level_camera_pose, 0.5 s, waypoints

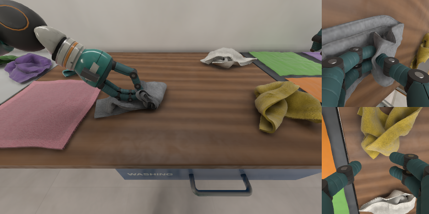R 384 84 267, -18 98 0, -98 -18 0, 40, tips 0 -29 145, 12 28 146, -12 28 147. L -68 199 264, 73 67 13, 66 -74 10, 0, tips 0 9 146, 12 -7 147, -12 -9 147. Base. Head 0 45. Camera 1035, 0 71 71, 100 0 0
R596521317482598500402482500040t500500500i500500500m500500500 L483550316573567513566426510000t500500500i500500500m500500500 B500500500 E500500

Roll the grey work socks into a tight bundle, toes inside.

L483549316571570512569428511029t500516500i500483500m500485500
